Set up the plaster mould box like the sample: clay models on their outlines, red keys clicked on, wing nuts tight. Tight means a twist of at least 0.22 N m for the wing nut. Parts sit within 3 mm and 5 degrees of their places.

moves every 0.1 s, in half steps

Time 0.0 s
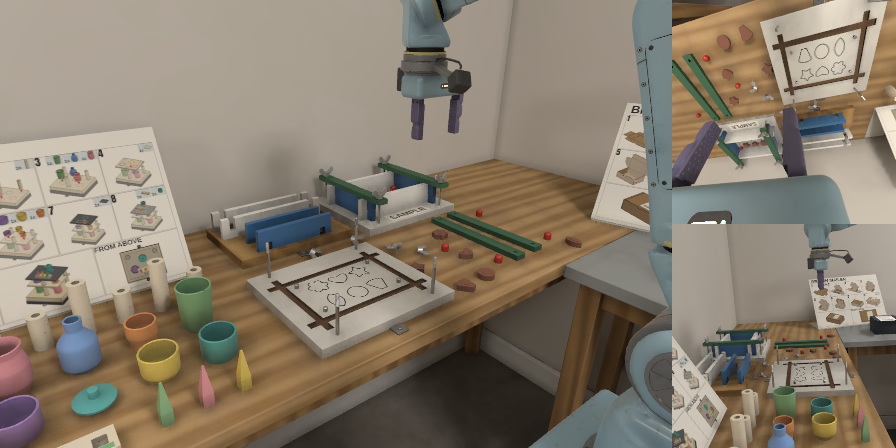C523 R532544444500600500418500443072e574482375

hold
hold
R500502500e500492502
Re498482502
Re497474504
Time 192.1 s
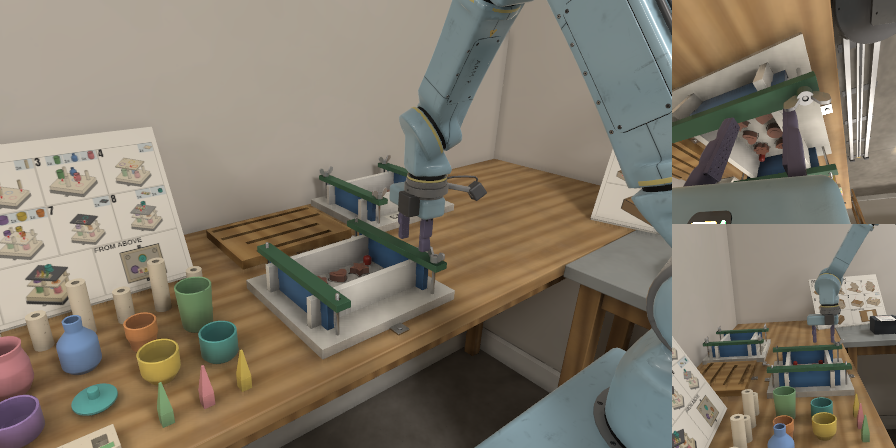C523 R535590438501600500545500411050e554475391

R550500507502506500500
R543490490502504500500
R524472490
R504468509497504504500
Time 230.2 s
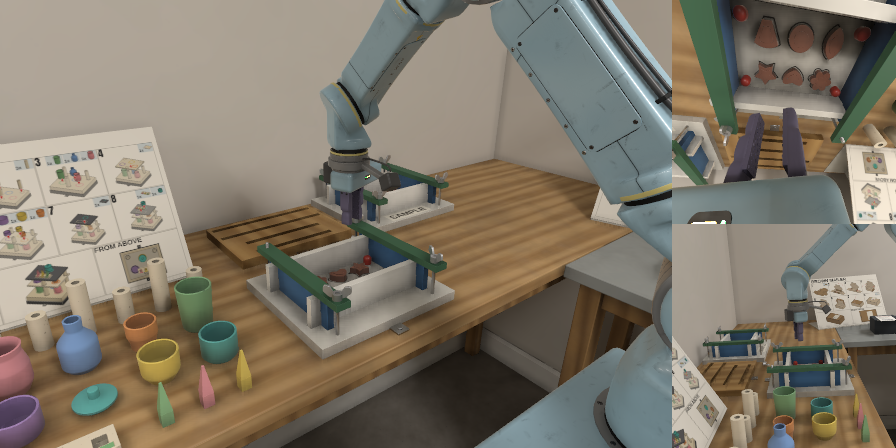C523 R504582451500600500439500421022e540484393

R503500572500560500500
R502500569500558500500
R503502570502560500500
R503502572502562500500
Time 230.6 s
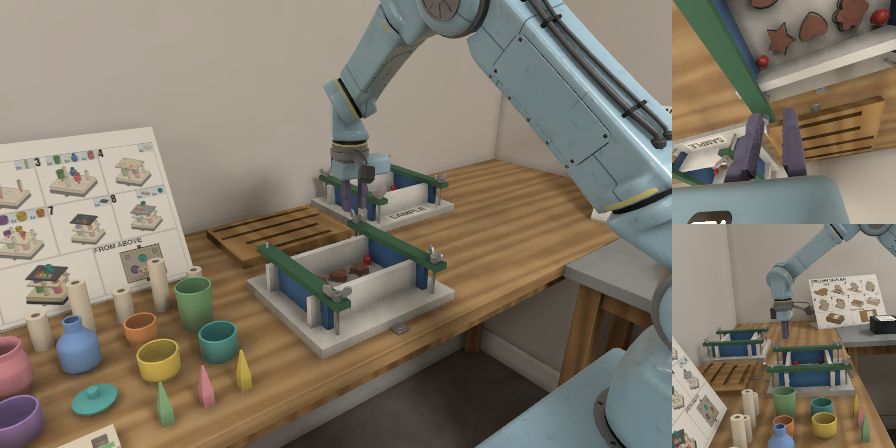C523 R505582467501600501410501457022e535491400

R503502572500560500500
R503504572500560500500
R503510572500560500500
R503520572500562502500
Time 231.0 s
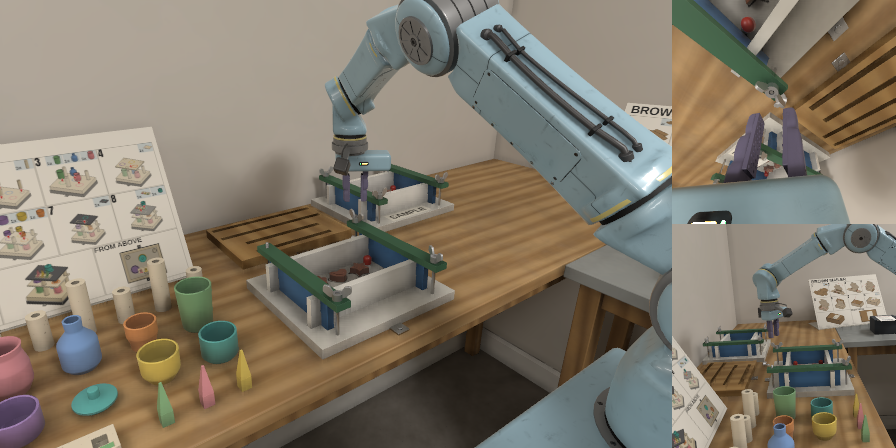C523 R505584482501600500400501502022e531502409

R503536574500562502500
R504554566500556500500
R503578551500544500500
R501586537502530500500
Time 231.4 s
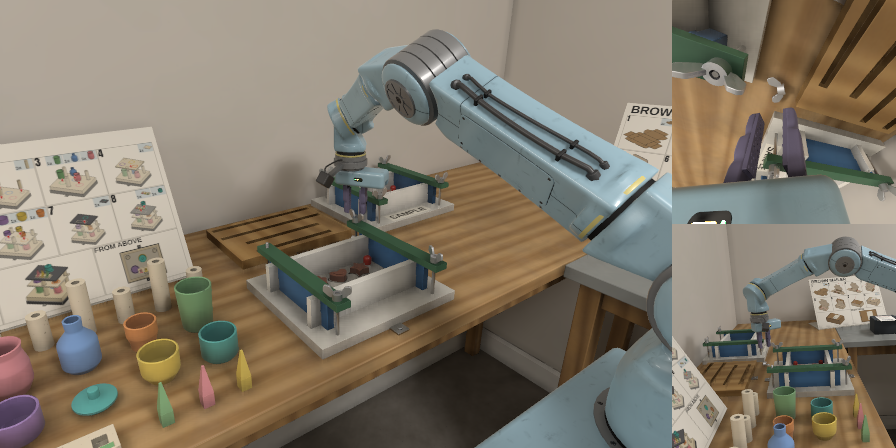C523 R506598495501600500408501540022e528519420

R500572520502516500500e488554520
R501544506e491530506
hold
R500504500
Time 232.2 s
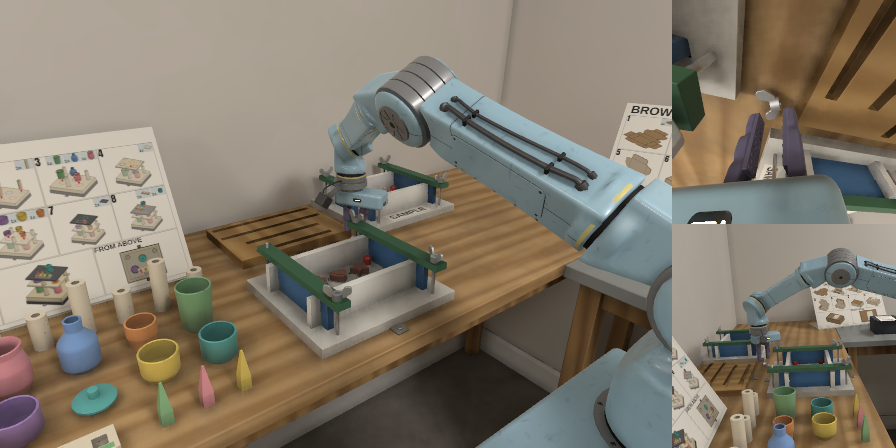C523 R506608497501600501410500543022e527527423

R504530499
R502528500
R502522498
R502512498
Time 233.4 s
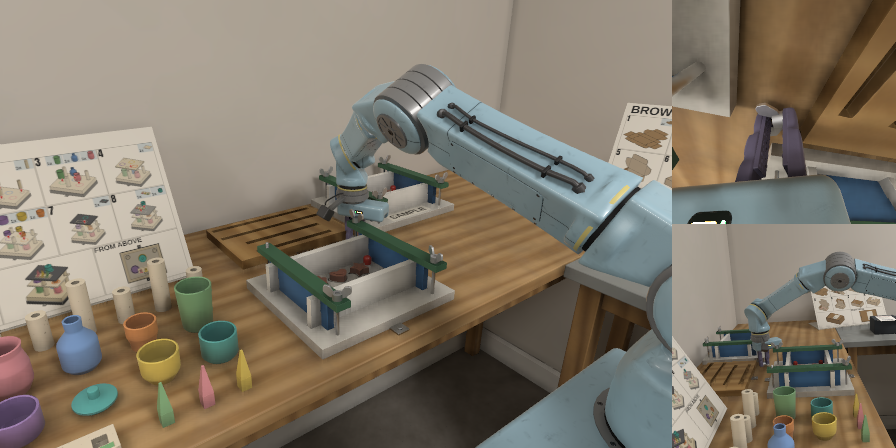C523 R507613496501600501410500543014e526530424

hold
hold
R500480500
R500454500
R504424499500502500500
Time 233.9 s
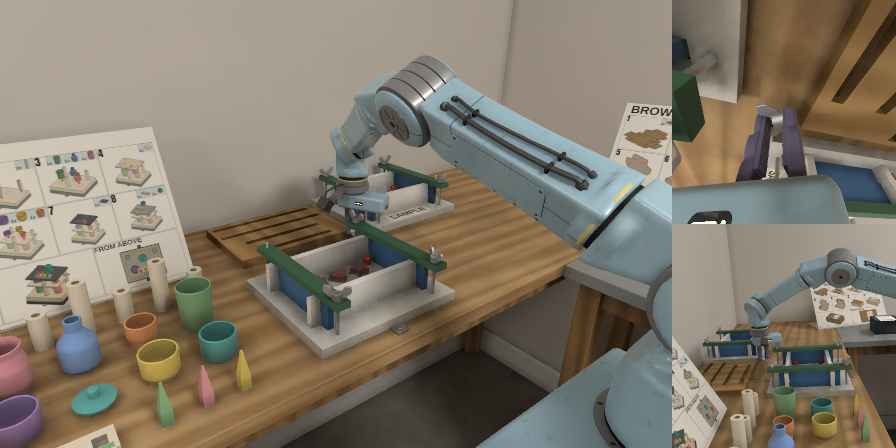C523 R507606496501600501410500543014e527527423

R510406502500506500500
R526398503500512500500
R546404506498520500500
R572434509498530500500
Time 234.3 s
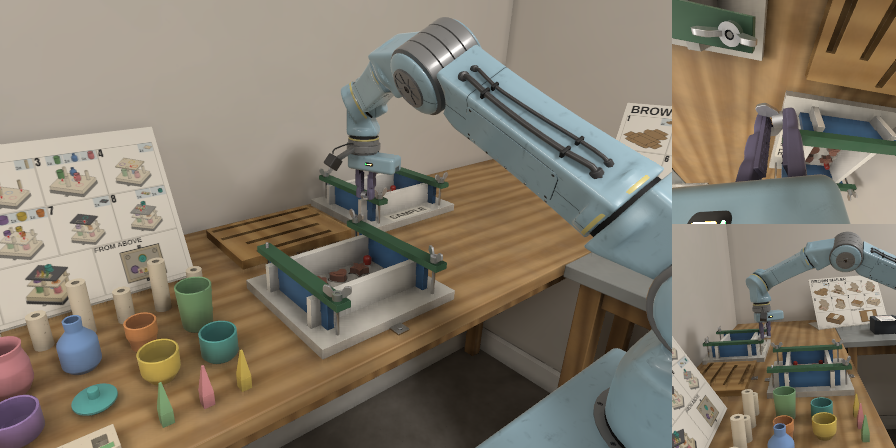C523 R514586497501600501416500554014e531515420

R593466515500540500500
R597506514500542500500e519486508
R593542513500540498500
R573574511500534498500
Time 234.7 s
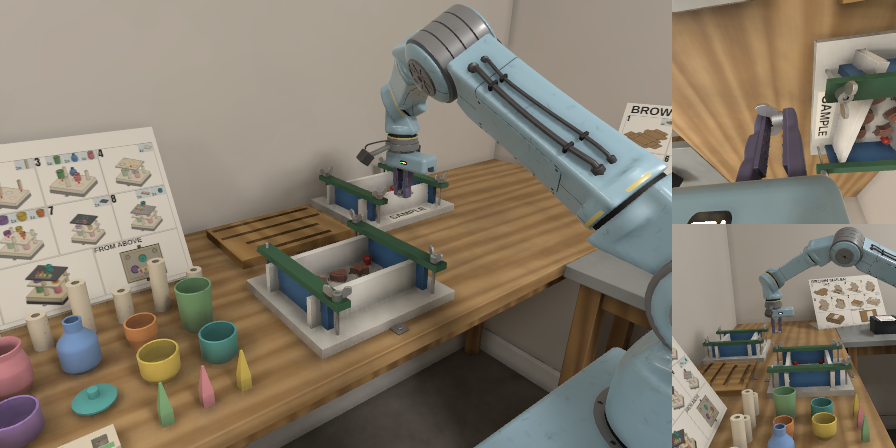C523 R535589500501600501436500577014e536511422

R552592507500524500500
R530598503500514500500
R516590503
R506566501500502500500
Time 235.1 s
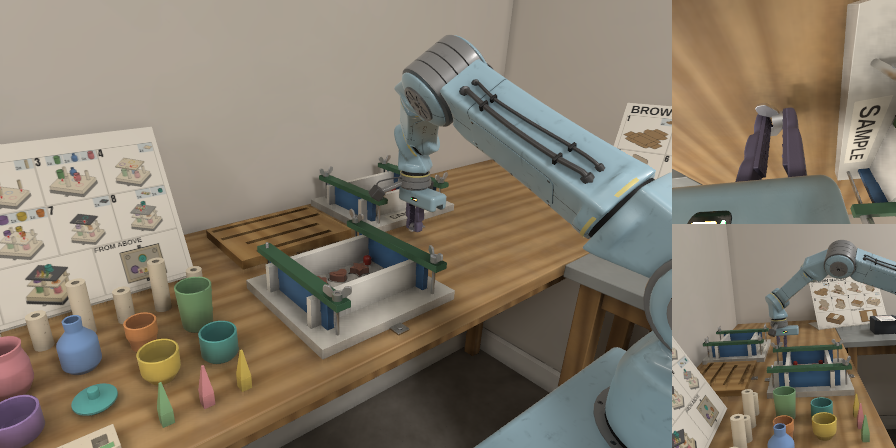C523 R541610501501600500443501582014e536521428

R502538500
R500514500
R500506500
hold
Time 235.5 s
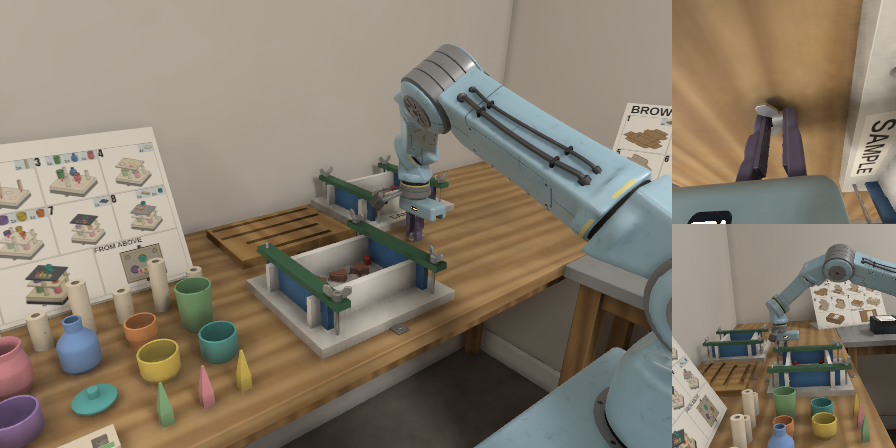C523 R541613501501600500444500583014e536523429

hold
R500498500500500500511
hold
hold
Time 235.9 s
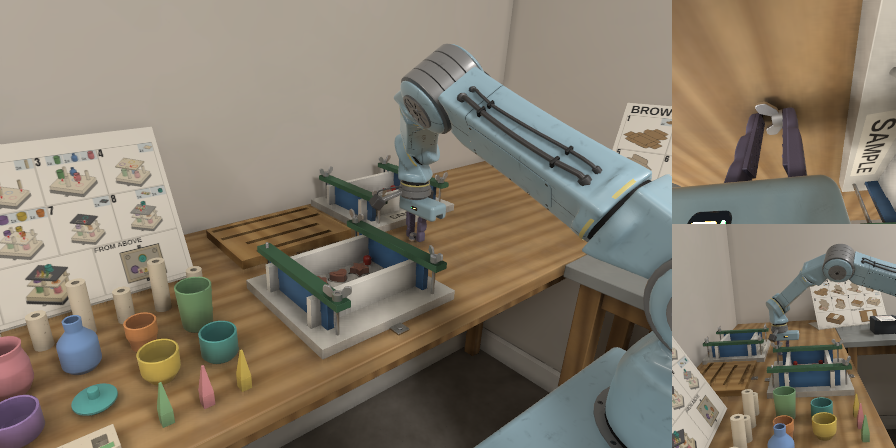C523 R541613501501600500444500583025e536523429

hold
hold
R497492504
R495482505
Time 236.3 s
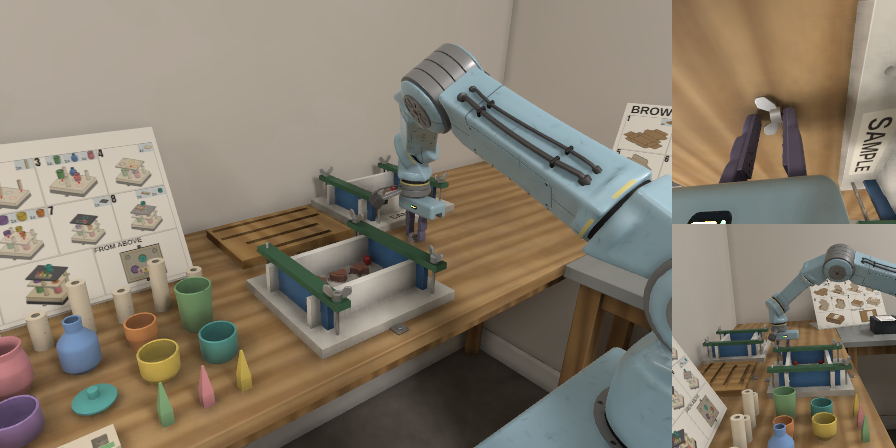C523 R541612501501600500444500583025e536523429

R497458504502496500500
R498442500502490498525
R499458496505470495500
R499486494508448491500
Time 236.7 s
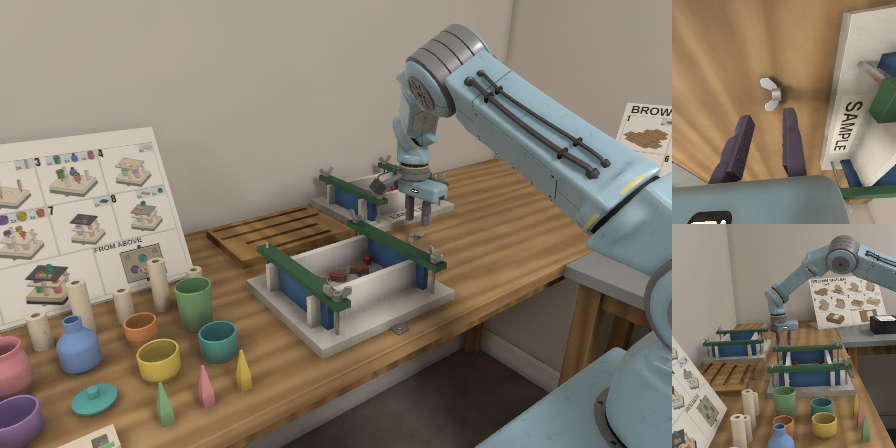C523 R540603501503600503431500572038e537517426

R499498492510438490500
R498498489512438492500
R498500489512436492500
R498500491513438494500
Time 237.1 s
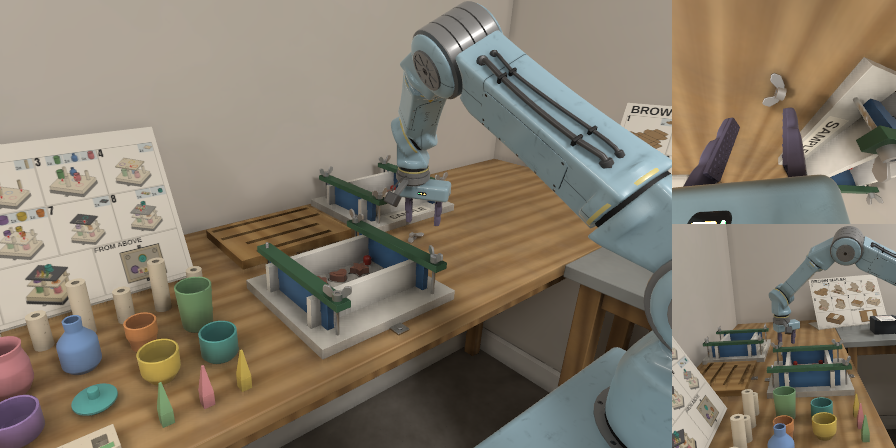C523 R540603499505599513407500536050e538510422

R496500491513440496500e519468487
R496498491513440498500e526466491
R496498491514438499500
R496498491514436501500
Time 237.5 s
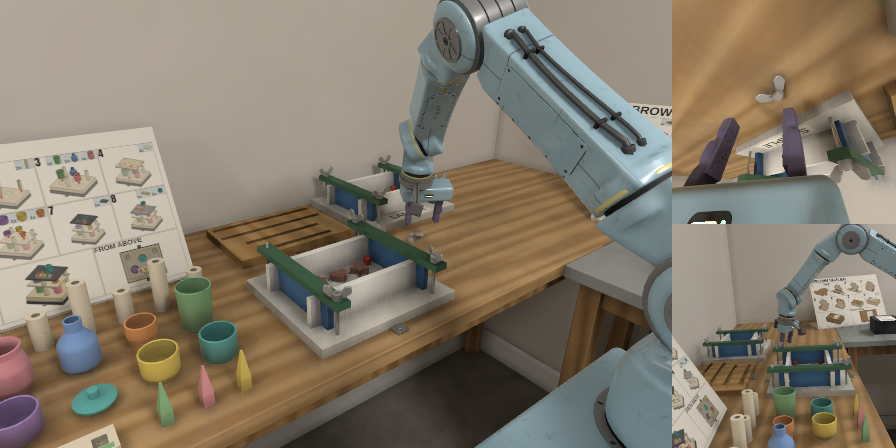C523 R539602497497597525401501484050e544503421

R494498491514438503500
R494498491513442504500
R496508491509454506500
R497518493505468505500
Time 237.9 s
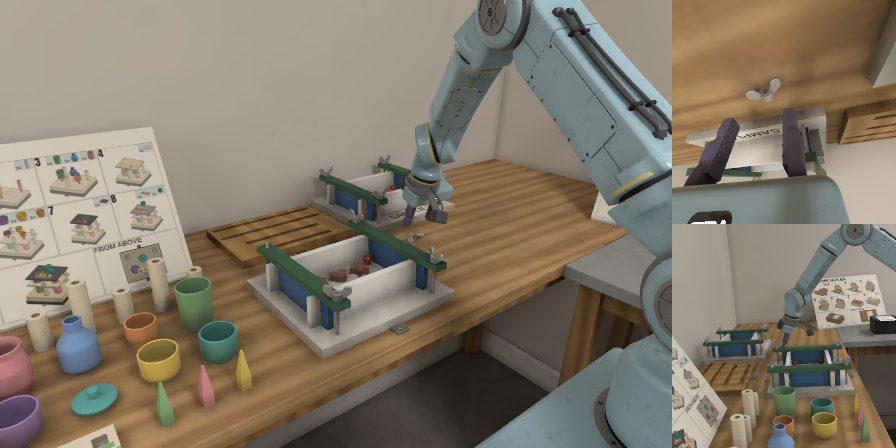C523 R538603495484594529414501449050e559497424

R498516498502484502500
hold
hold
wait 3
R502502500
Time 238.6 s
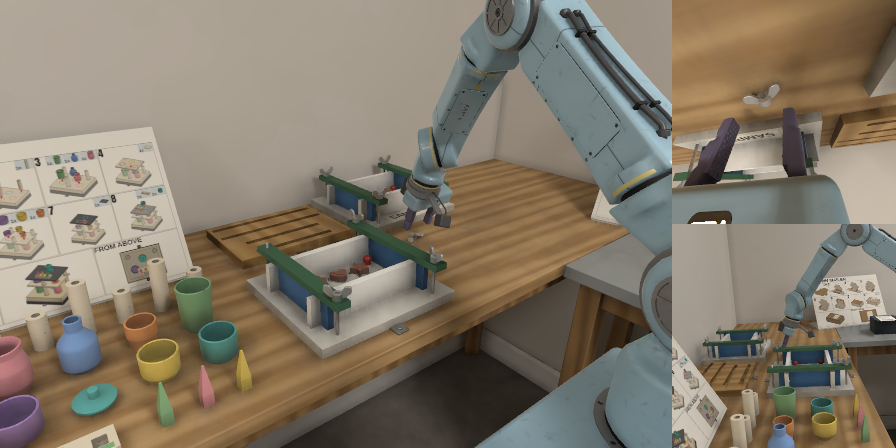C523 R538605495481594528417501443050e562498426

hold
hold
hold
R500508500508502489500
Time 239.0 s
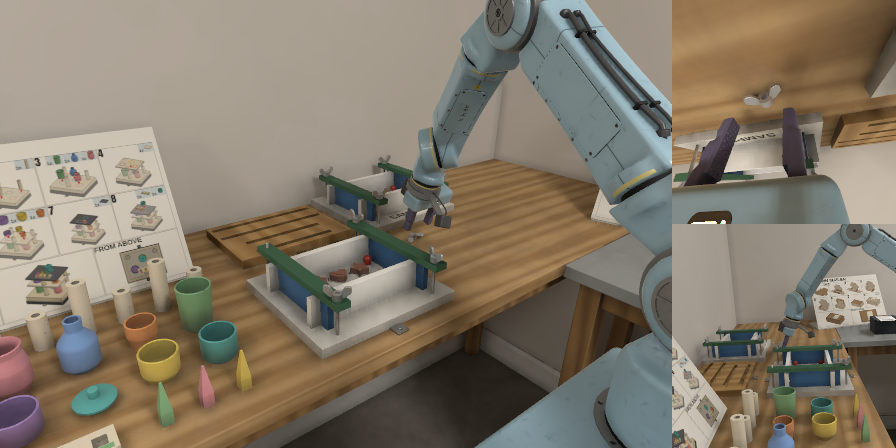C523 R538605495482594529417502444050e562498426

R500518502514502478500
R494530499515502476500
R498534502514502478500
R502528502510500488500
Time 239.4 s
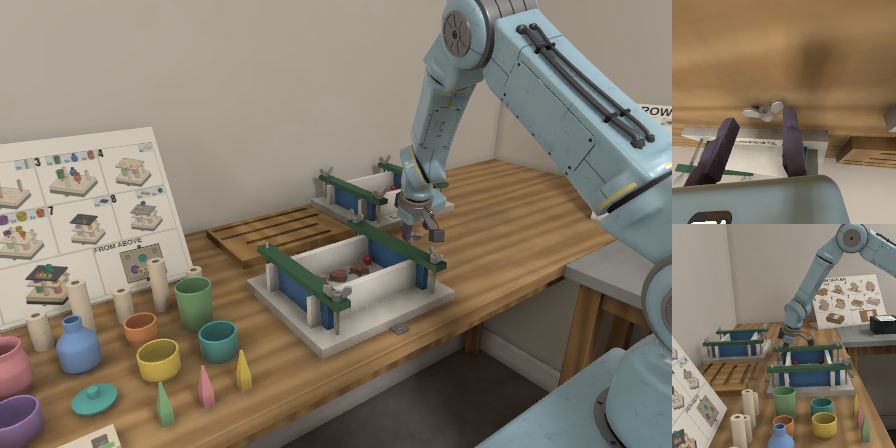C523 R538611495497592538418519446050e547502422

R502520502
R506510503500500498500
hold
R502506500500500500481
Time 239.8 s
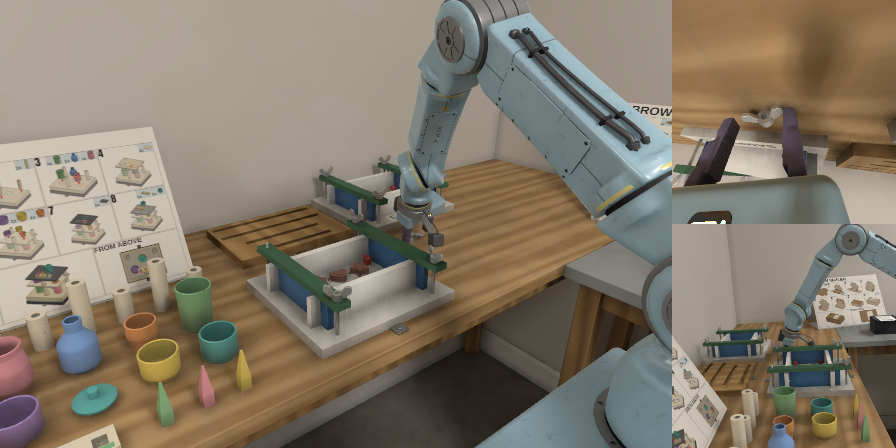C523 R538613496498592540419522446050e545504423

hold
hold
hold
hold
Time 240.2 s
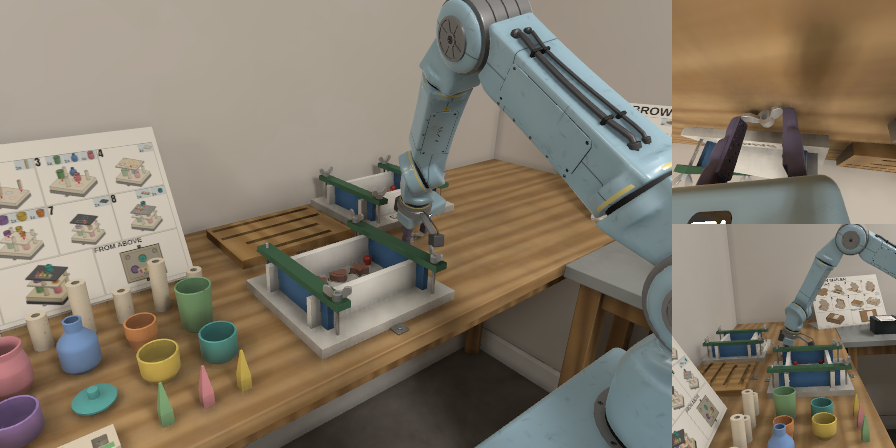C523 R538613496498591540419522446041e546504423

R500506500
hold
hold
R500498500
R500488500
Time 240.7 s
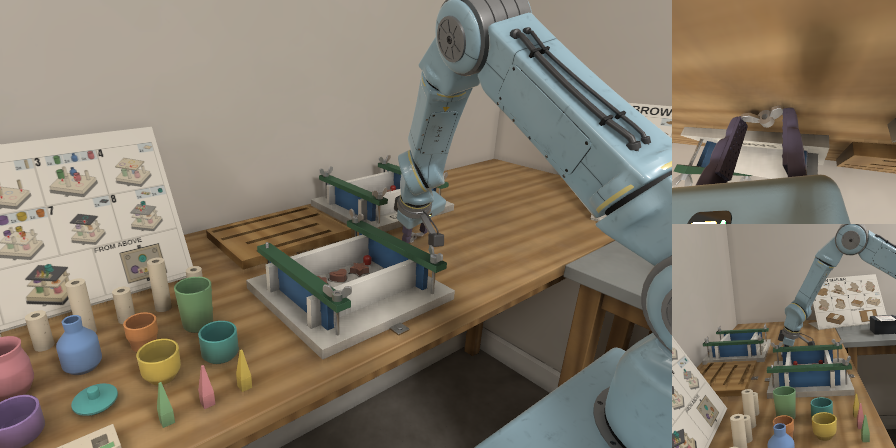C523 R538612496498592540419522446040e546504423

R500480500
R500480500
R498488500
hold
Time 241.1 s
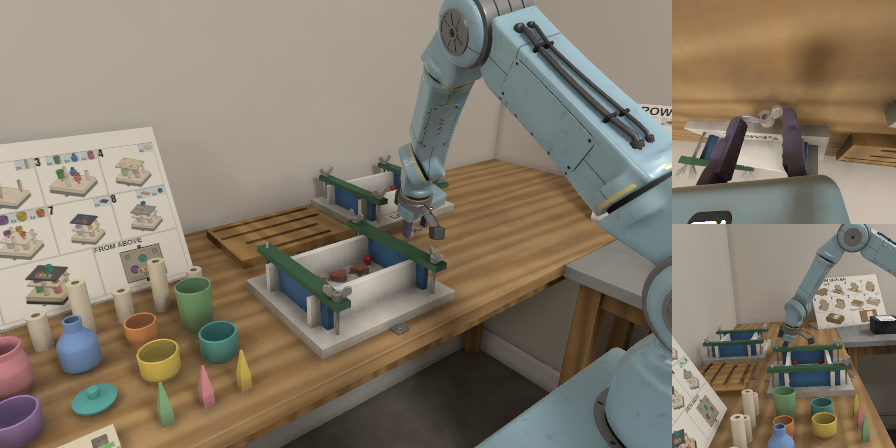C523 R538609496498592540419522446040e546502421

hold
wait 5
R500478500
R498452500
R493422495496504497500
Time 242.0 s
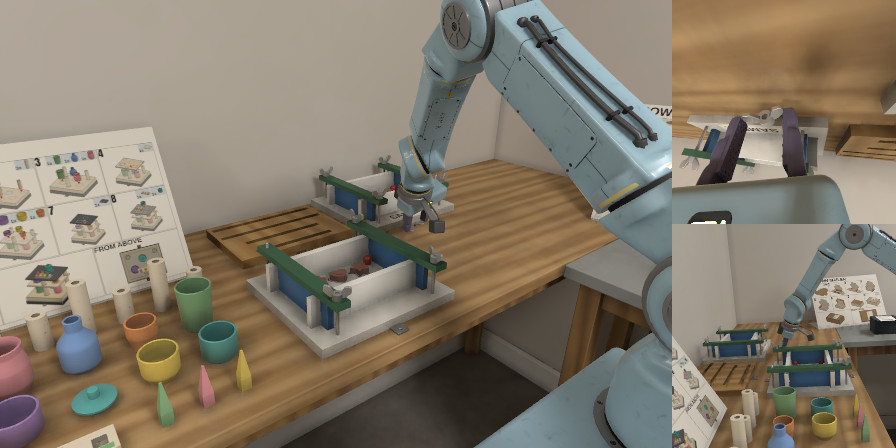C523 R538604496498592540419522446040e546499418

R485406491491508494500
R471414480481516492500e470480454
R458430472474524489500e469496470
R449450466468528486500e476510489
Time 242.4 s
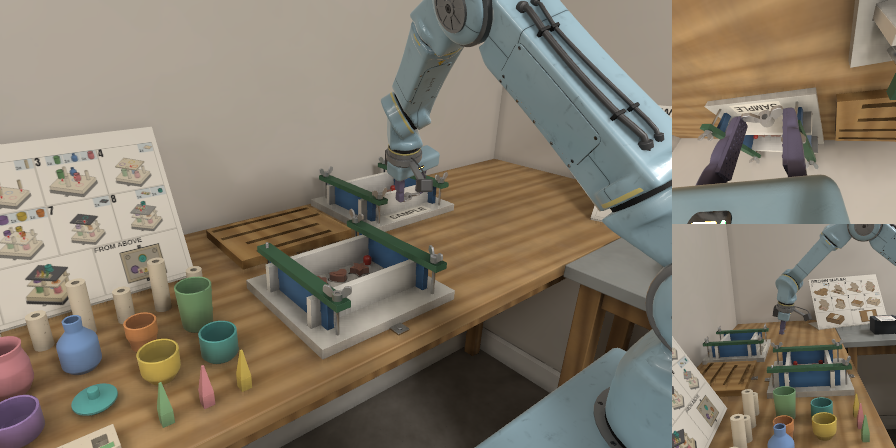C523 R532585492507596528414520453040e541494409

R448472462464532487500e482524511
R446488462461534489500e483538527
R440496459459536492500e491546539
R435504456456538496500e501554551
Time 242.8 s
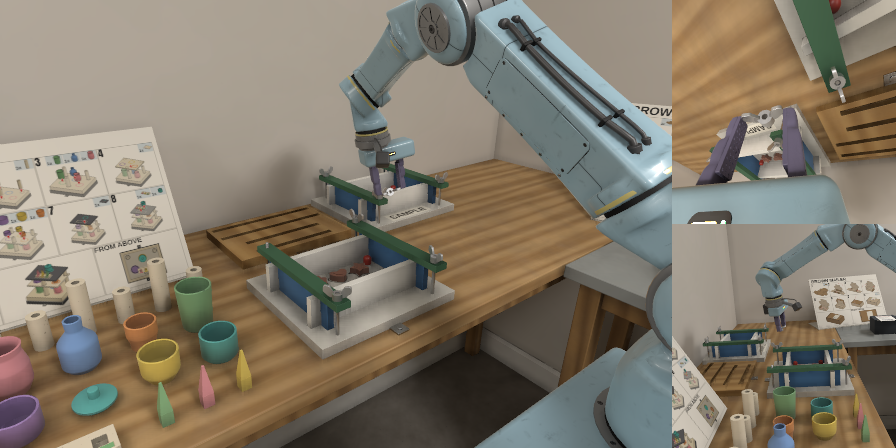C523 R519581483519598497406517472040e537501413

R431510455456540498500e507562560
R424514451451546501500e507574562
R414514446444552506500e500586555
R405512442441556514500
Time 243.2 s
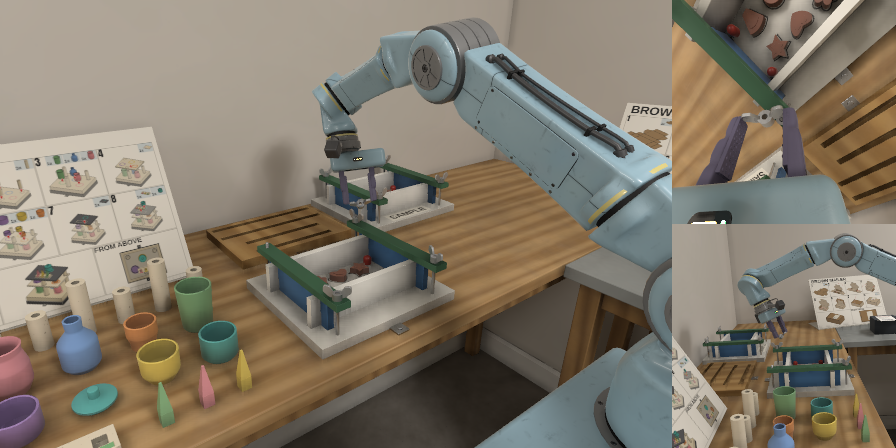C523 R502583472510590457401511501040e537516426

R403510444444556518500
R402510445445556522500
R405510450448554527500
R407508454452554530500e525510519
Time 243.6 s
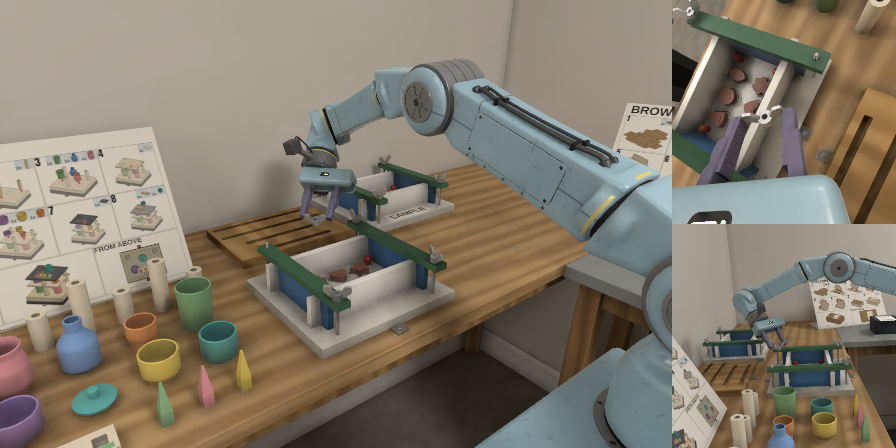C523 R481585460473565429408503538040e537526431

R406506456455556532500e544500528
R425506468464548528500e538500523
R449512478476532518500e516506511
R474512489488518510500e507506507
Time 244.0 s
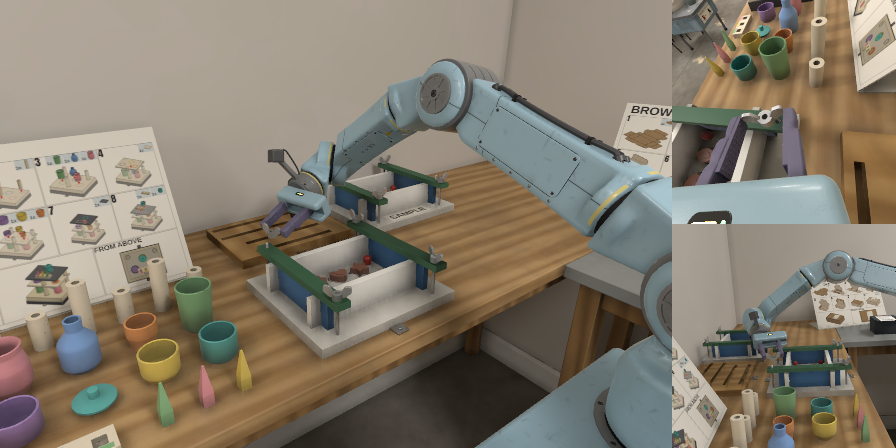C523 R465587452439537430425501566040e543527435

Re505502505
R500502502500502502500
hold
hold
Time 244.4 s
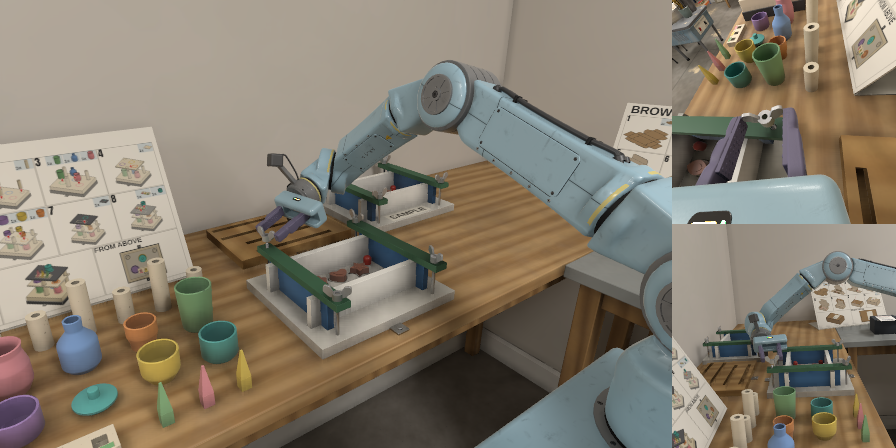C523 R464588452436535431427500568040e543528435

R500504500
R498508502502502500500
R498510502
R500510500
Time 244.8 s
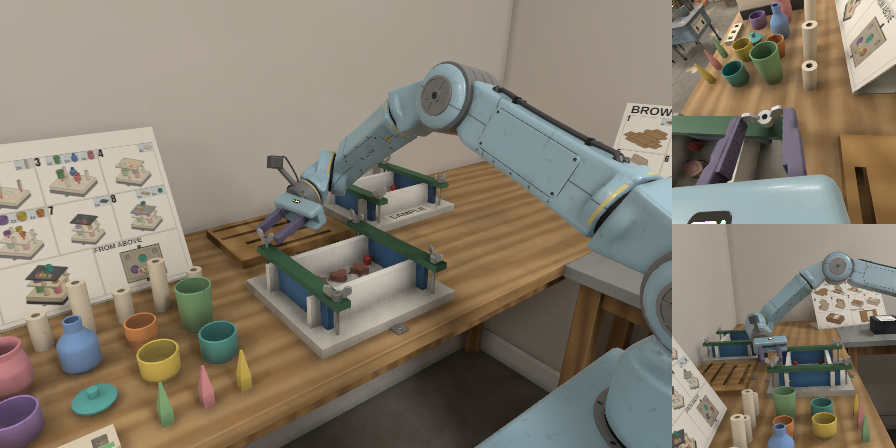C523 R464589452435535432428499569040e543528436

R500512500
R500514500
R500516500
hold
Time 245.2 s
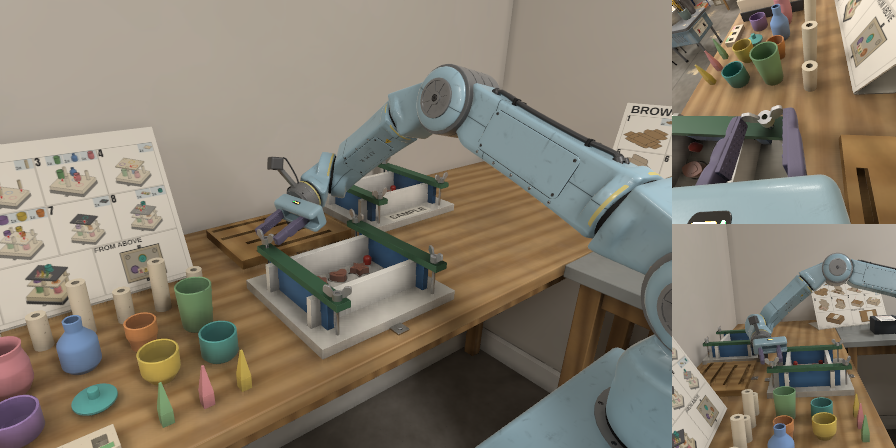C523 R463590452435534432428500569040e543529436

hold
R502514500
R500504500502498502500
R500496498497498504500
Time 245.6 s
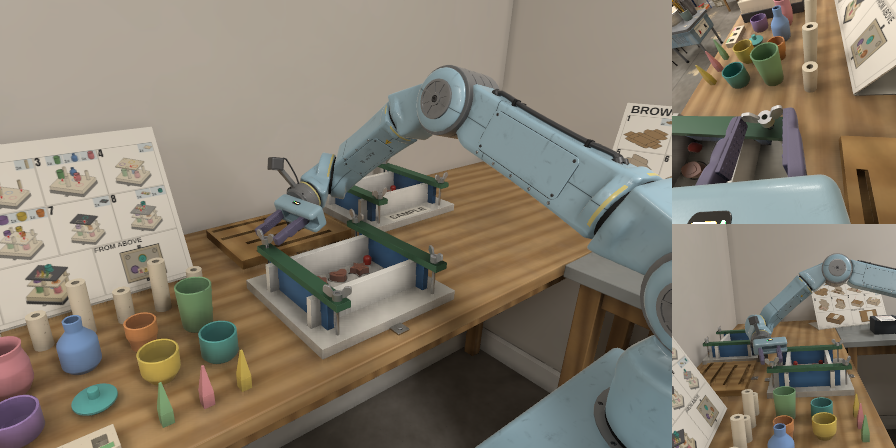C523 R463590452435532431427500569040e543530436

R500498498497500504500
R500500500
R500506500
R500508500
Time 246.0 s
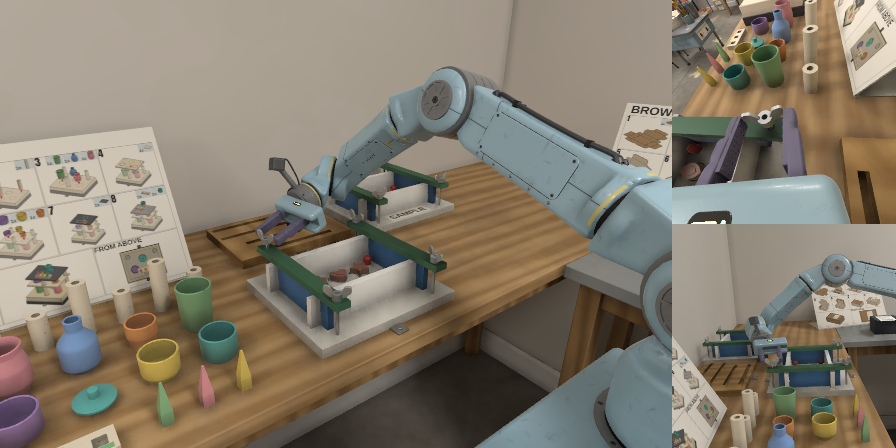C523 R463590452434531431427499569040e544530437

R500512500
R500514500
R500516500
hold
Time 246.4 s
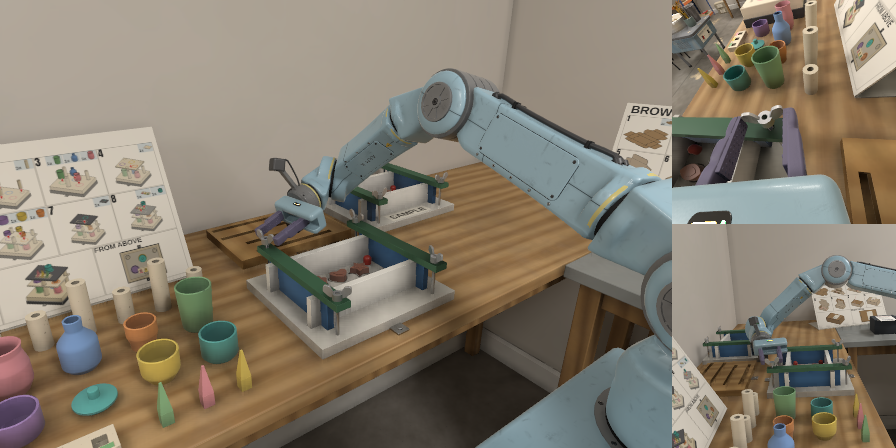C523 R463590452434529431427500569040e544531437

hold
R502504502500500502500
R503496505497500504500
R503496505497500504500
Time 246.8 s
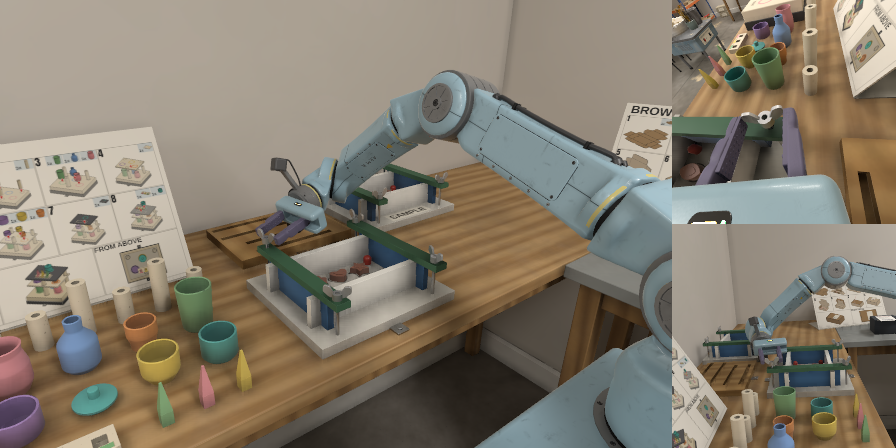C523 R464589452434527430427499569040e544531437

R502500500
R500508500
R500508500
R500508500
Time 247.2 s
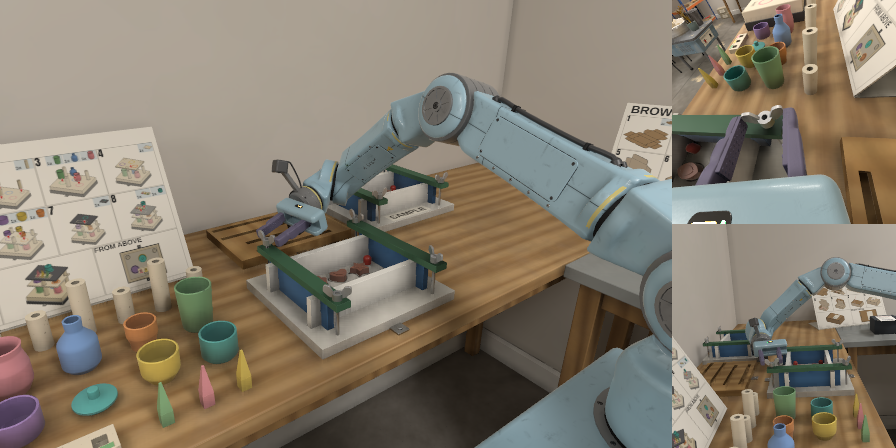C523 R464591452434527430427499569040e544533438

R500508500
R500506500
hold
hold
R500506498502498500510
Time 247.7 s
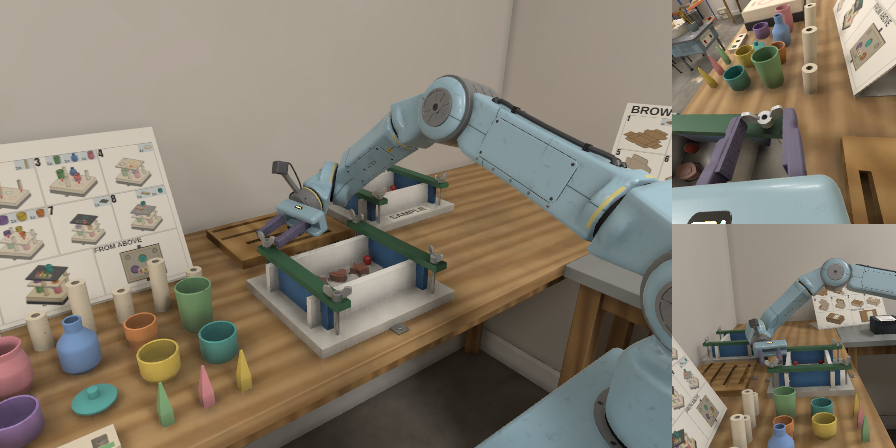C523 R464591453433526430428500569040e544533438

R500506498502498500509
R500504498
hold
R499502496515500486500
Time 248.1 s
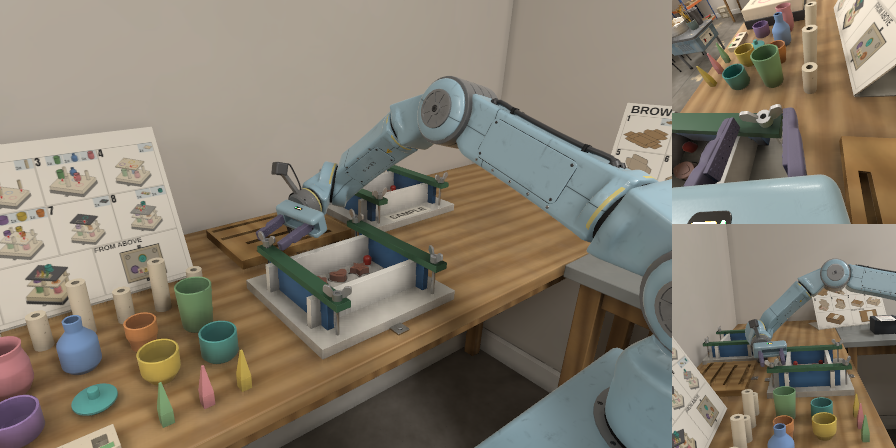C523 R464592453434527430427499568050e544534438

R492506490539498462500
R488504488559496446500
R490502488563496442500
R493500493566496441500
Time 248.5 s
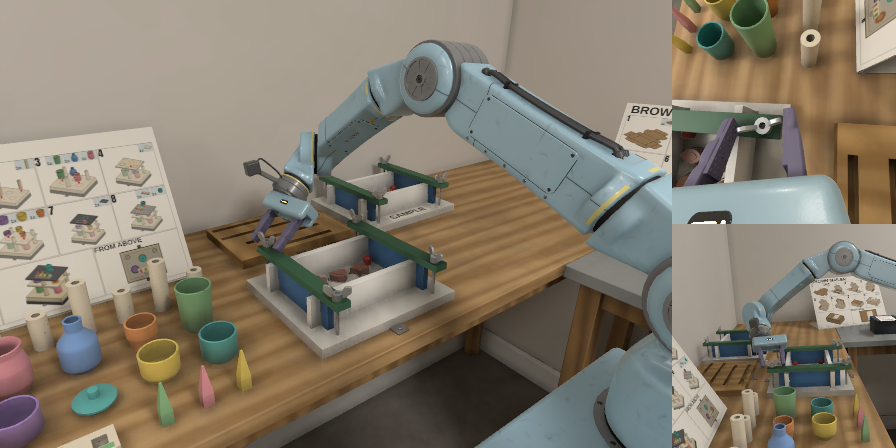C523 R462593451452570447425499567050e534518424

R495498493566496441500
R495496493566496441500
R497492495565498443500
R499490492555498455500
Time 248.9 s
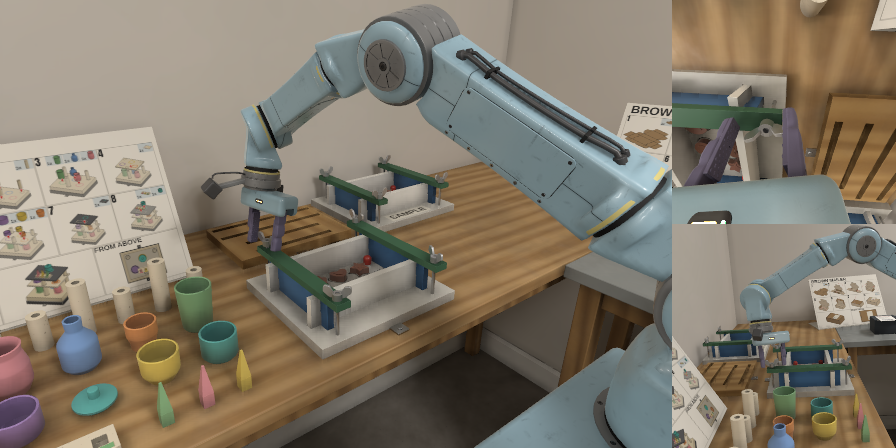C523 R461592450491599489423500564050e518510400

R511492486
R524498502507494493500
R527498531502484498500
R535502533500476500500
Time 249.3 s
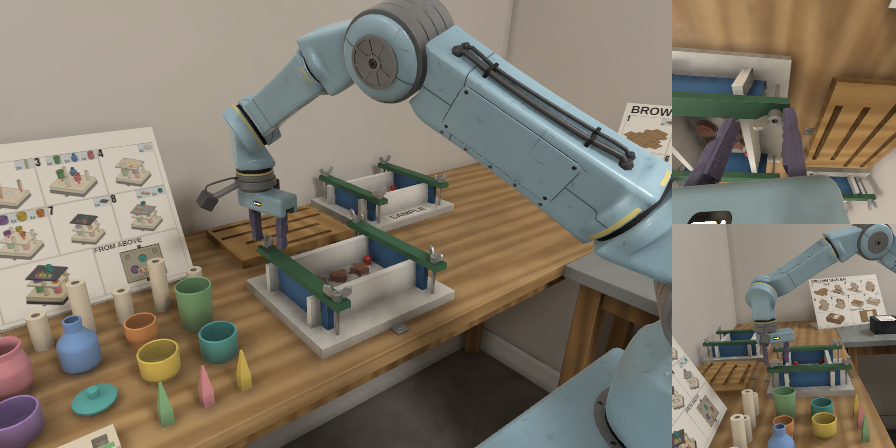C523 R465591451500600501419500559050e516508395

R555502512500472500500
R551500479500472500500
R525500450500474498500
R492500446500474498500
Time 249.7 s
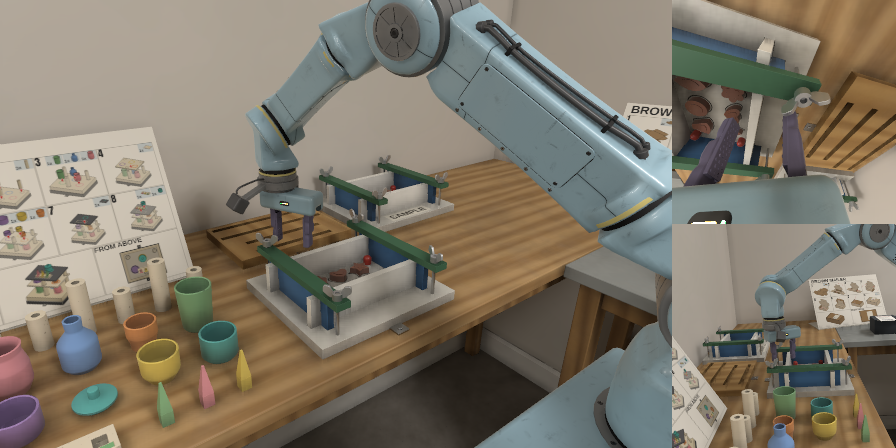C523 R474591448500600501409500542050e521500394

R459500458500472500500
R447502490500472500500
R450502527500474500500
R473502548500474500500
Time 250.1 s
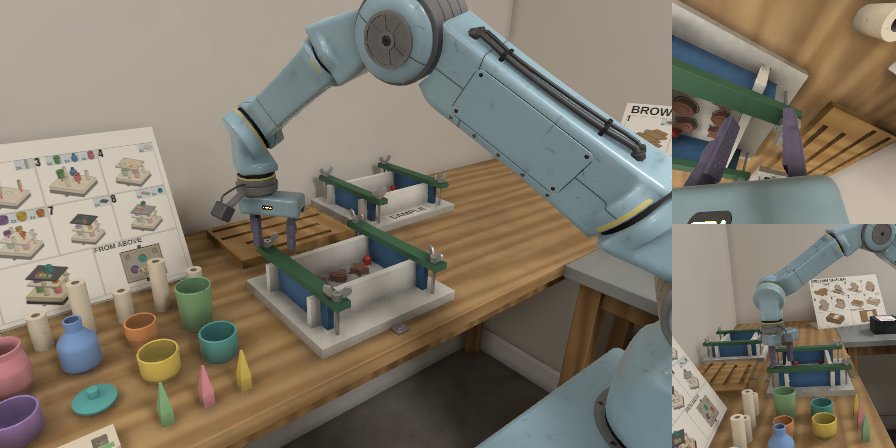C523 R466591444501600501403500524050e518505395

R510502557500474500500
R539500542500472500500
R557500512500472500500
R549500478500474500500
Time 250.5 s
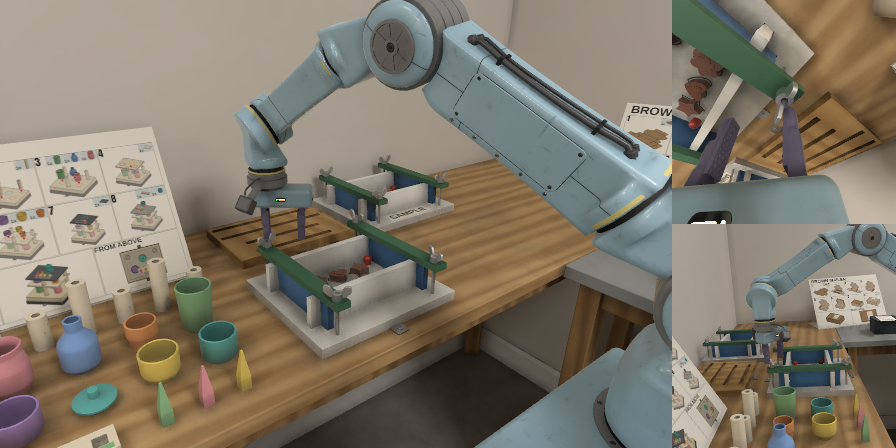C523 R470591453501600501400501501050e522504401

R527500452500474500500
R492500446500474500500
R459500458500474500500
R445502492500474500500
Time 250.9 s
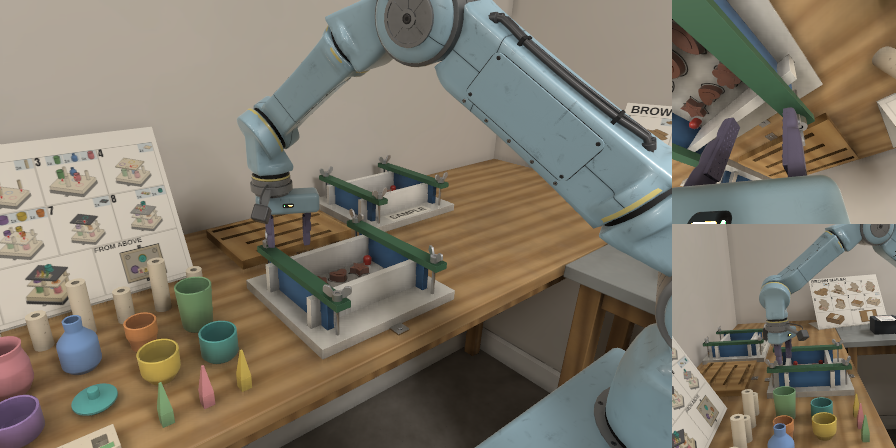C523 R470591444500600501402500481050e523500397

R449502525500474500500
R475502550500474500500
R512500559500474500500
R539500542500474500500
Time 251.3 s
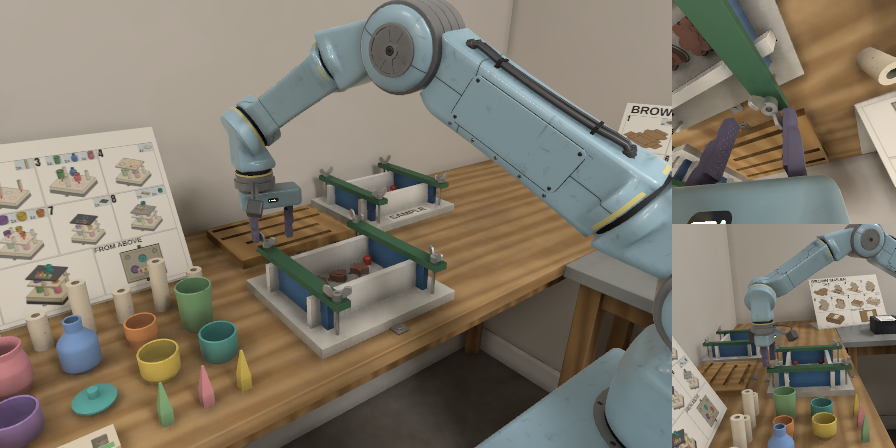C523 R464592452501600501408501461050e521508403

R555500508500474500500
R549500476502474500500
R527500452500472500500
R492502446500472500500
